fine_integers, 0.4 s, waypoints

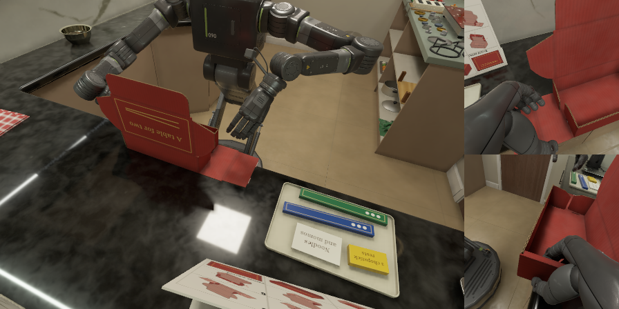R 475 -133 25, -37 3 -93, 8 100 0, 7, tips 17 37 123, 21 56 124, 4 62 123, -12 61 121, -28 87 110. L 459 215 134, -5 -47 -88, -100 0 5, 60, tips 15 -9 124, 21 -84 126, 4 -84 125, -13 -85 122, -28 -87 109. Base. Camera 1055 417 621, -67 -23 -71, -37 93 4
47513,-13261,2455,-1140,-27551,-193,745,1657,3657,12269,2109,5633,12449,414,6171,12343,-1243,6070,12075,-2761,8680,10988,45854,21452,13419,19354,-19185,4314,6017,1488,-906,12448,2122,-8406,12554,388,-8438,12519,-1288,-8515,12179,-2791,-8686,10892,0,0,0

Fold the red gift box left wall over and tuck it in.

47351,-13299,1722,-1267,-27190,-237,0,1672,4537,11970,2016,5009,12269,416,6179,12341,-1247,5977,12081,-2775,8999,10860,45390,23713,11761,21395,-21200,5149,6066,1507,-927,12450,2119,-8426,12554,391,-8457,12522,-1308,-8506,12184,-2782,-8693,10888,-1,-3,-2
